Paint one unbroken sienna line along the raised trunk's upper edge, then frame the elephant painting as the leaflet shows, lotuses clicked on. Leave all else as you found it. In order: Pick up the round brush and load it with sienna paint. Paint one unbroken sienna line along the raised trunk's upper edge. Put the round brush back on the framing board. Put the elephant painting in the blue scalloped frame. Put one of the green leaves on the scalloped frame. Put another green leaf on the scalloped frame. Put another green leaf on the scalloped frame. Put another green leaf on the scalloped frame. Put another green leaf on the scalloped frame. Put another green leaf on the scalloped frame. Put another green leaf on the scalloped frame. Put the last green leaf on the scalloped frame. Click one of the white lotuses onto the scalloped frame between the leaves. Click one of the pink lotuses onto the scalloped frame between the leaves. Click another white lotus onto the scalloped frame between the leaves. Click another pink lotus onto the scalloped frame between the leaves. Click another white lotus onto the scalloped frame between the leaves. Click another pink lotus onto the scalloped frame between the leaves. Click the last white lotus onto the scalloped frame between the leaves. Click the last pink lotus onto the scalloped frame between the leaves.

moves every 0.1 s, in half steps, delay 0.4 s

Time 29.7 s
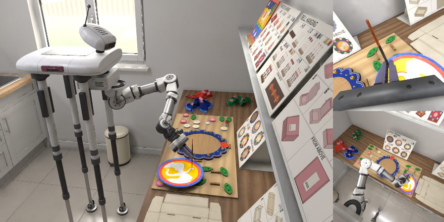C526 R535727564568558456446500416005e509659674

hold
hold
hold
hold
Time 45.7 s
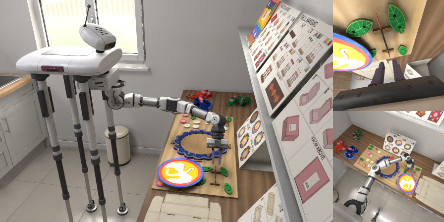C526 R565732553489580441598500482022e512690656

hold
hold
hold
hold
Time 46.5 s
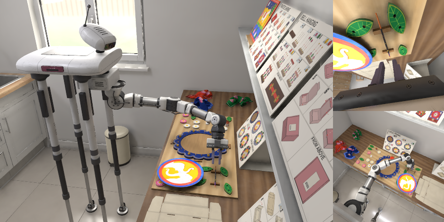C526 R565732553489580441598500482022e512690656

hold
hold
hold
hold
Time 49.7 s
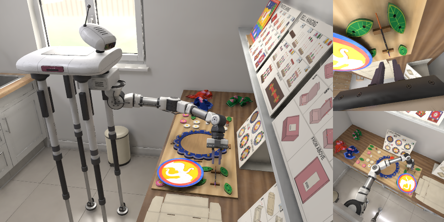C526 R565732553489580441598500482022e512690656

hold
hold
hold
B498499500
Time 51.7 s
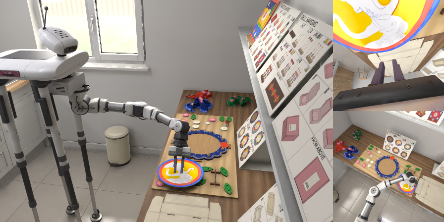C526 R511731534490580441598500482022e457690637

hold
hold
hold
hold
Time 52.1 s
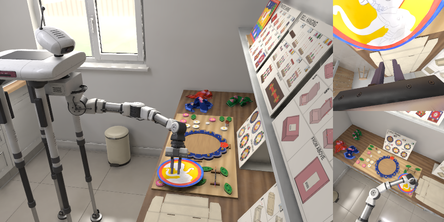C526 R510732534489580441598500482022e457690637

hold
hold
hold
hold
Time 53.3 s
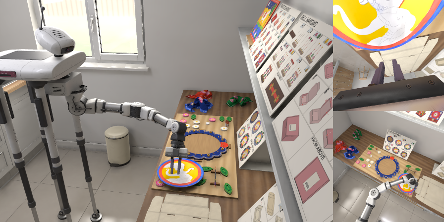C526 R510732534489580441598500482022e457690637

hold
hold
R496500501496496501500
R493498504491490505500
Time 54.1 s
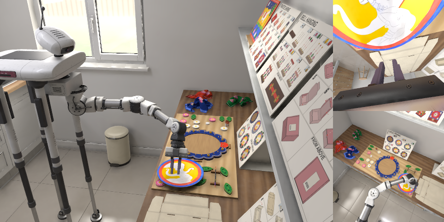C526 R510732534490580440599500483022e458680638

R481496512473472515500
R483496511474472514500
R483498511474472514500e492448552
R483498511474472514500e492434546
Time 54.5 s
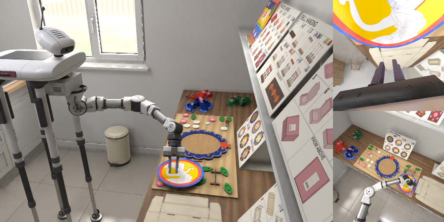C526 R507731535493570429600506497022e457684650

R488496517474470514500e489466546
R483498514473474515500e483516549
R484498515473474515500
R484496515474472514500
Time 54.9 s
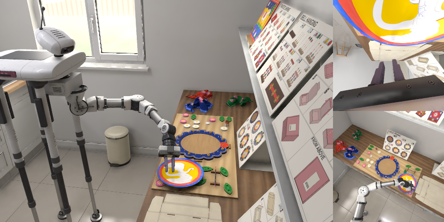C526 R503730537502555417597518514022e455685663

R483498514474472514500
R486496514474472514500
R484498515473472515500
R485498517473472515500
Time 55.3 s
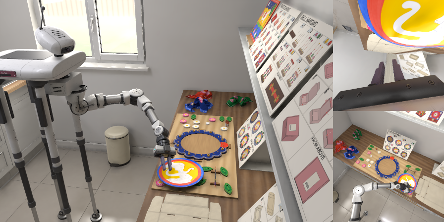C526 R500729541516539409589533530022e451683674

R483496517474472514500
R484498515474472514500e480554525
R484498518474472514500e477564522
R487500518473472515500e476568518
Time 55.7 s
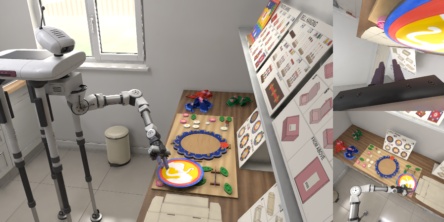C526 R497729544529526408580546539022e449687679

R485498519473472512500
R484500518473472512500
R485498519474472514500
R485498519474472514500
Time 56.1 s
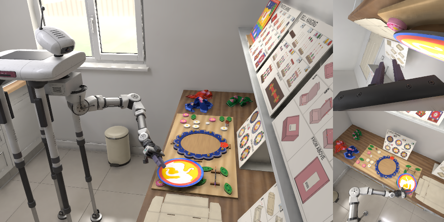C526 R494729547545514412566561543022e445697684

R485500519474472514500
R484502521474472514500
R484502521474472514500
R484502521473472515500
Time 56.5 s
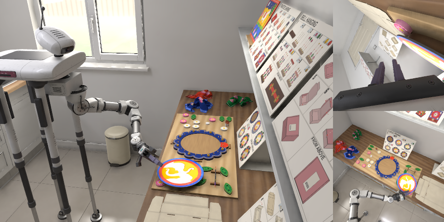C526 R491728551561503421551575542022e439710686

R484502521473470515500
R483502522474470514500
R483502522474472514500
R483502522474472514500
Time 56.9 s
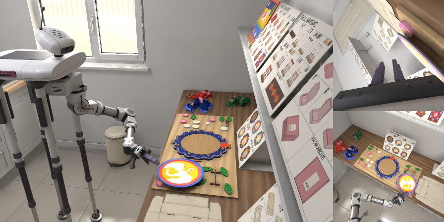C526 R487729556577497436533588535022e430729683

R484504524474472514500
R483506522474470514500
R485516522474470514500
R490532518474472514500
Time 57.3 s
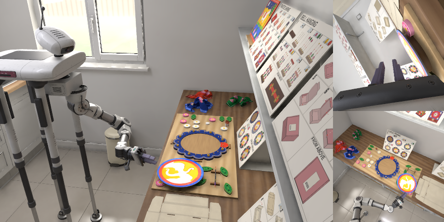C526 R484729561588495453517596523022e421742677

R502558514480480511500e467532471
R511578506487486507500e476520484
R517576503
R513558499
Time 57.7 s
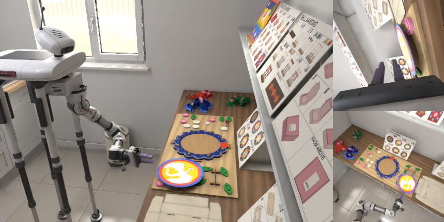C526 R481731565596498473504600508022e412753668

R508530500
R503512500
hold
R500500500
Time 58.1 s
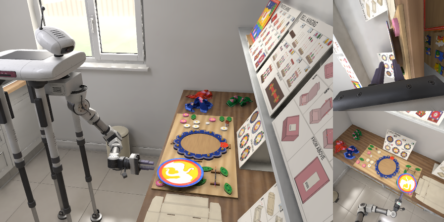C526 R483745567598500482500600500022e409756666

hold
hold
hold
hold
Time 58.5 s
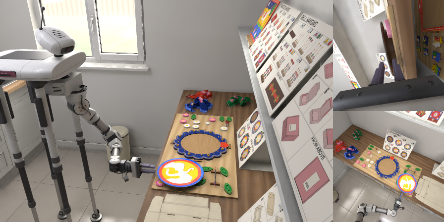C526 R483748567598500481500600500022e409756666

hold
hold
hold
hold
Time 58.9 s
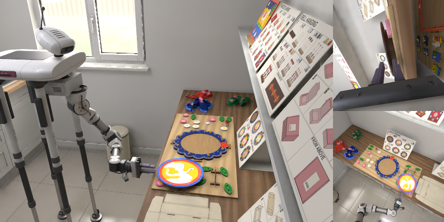C526 R483748567598500481500600500022e409756666

hold
hold
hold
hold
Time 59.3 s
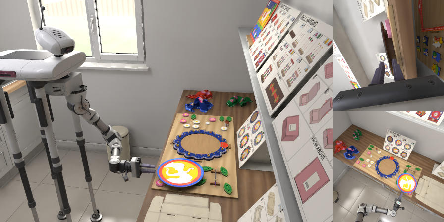C526 R483748567598500481500600500022e409756666

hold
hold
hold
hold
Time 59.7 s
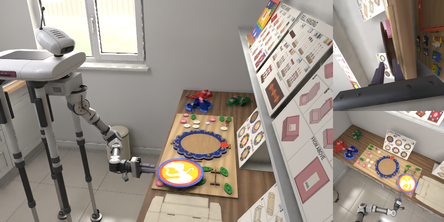C526 R483748567598500481500600500022e409756666

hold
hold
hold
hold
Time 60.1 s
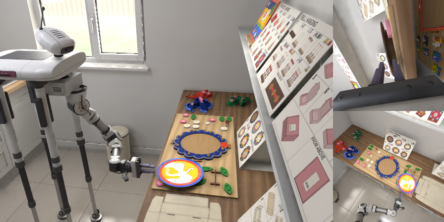C526 R483748567598500481500600500022e409756666

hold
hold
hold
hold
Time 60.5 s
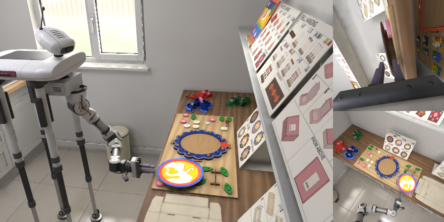C526 R483748567598500481500600500022e409756666

R511500497
R523500495499500501500
R530500494
R530500494
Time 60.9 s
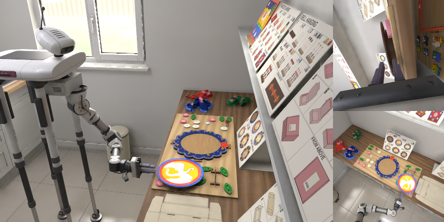C526 R483748567598500481500600500022e409756666

R528500495
R526502495
R516500496
hold
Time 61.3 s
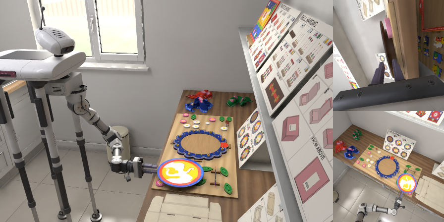C526 R488748566598500481499600499022e410756664

hold
R500500500500500500478
R500500500
hold
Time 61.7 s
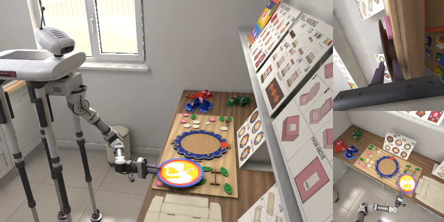C526 R492748565598501481499600499022e412755663

hold
hold
hold
R500498500
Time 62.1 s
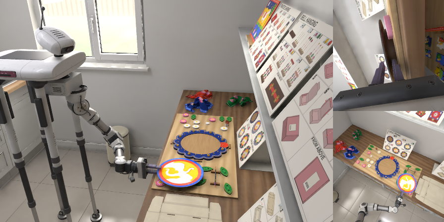C526 R492748565598501481499600499014e412755663

R500482500
R501462504
R508446517
R519442537
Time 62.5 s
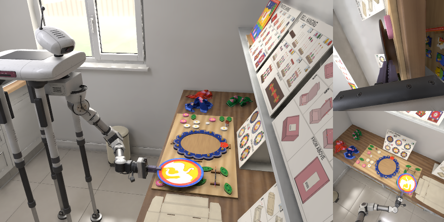C526 R492748565598500481500600499003e412755663

R534458567500500500500
R545478593501500501500
R551492606500498503500
R551494609500498503500
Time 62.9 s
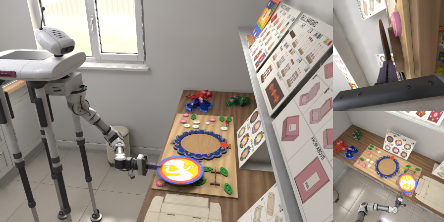C526 R493740567598502481498600500003e414753666

R551496606501498504500
R550496607501498504500
R551496606501498504500
R553496607501500504500
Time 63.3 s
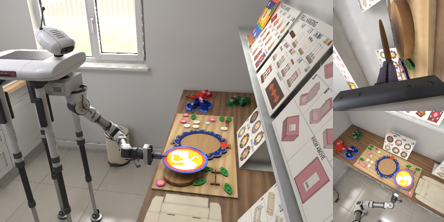C526 R501736582598503481497600500003e412749677

R553496607501500504500e484446565
R551494609e483446560
R550494607500498503500e485450553
R547498602501498504500e485454545
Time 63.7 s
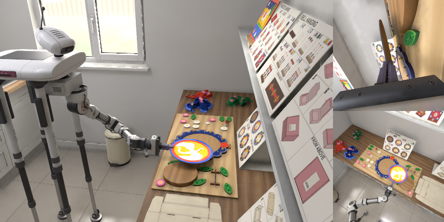C526 R512736604598507482493600501003e408741692

R540502586501500507500e489458535
R531506570501500507500
R521512551501500507500
R512516538501498507500
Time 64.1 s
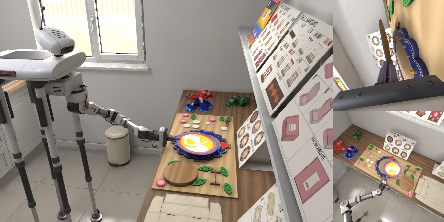C526 R522735625598511481489599501003e405730705

R507512521
hold
hold
hold
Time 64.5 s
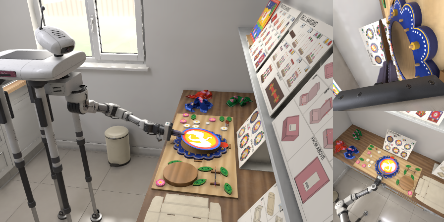C526 R529736640597517481484599503003e404722711

hold
hold
hold
hold
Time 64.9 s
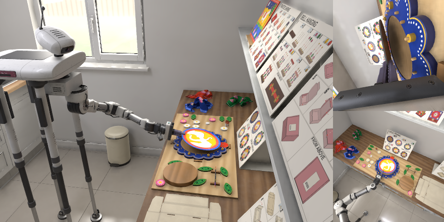C526 R530738643597519482481598503003e404721712

hold
hold
hold
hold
